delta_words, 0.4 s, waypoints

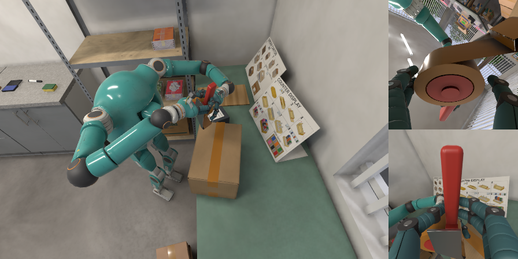R 9 555 607, 71 26 66, 61 25 -75, 16, tips 0 -19 145, 12 14 146, -12 13 145. L -14 654 667, -59 -21 -78, 59 54 -60, 122, tips 0 70 146, 12 -68 147, -12 -69 147. Base. Camera 1015, -7 78 63, 100 9 0

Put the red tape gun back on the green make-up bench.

R up 1 tipaway 0 close 15t500524489i500481491m500484494 L right 0 close 23t500487500i500519500m500502500
